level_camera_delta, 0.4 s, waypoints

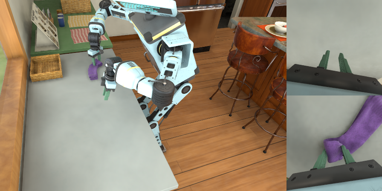R -307 917 1427, 1 100 2, -58 2 -81, 45. L -167 801 910, -24 97 -8, 30 0 -95, 30. Base. Camera 1741, 4 65 76, 100 -5 0

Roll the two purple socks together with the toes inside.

R497495497515500488496 B500500500
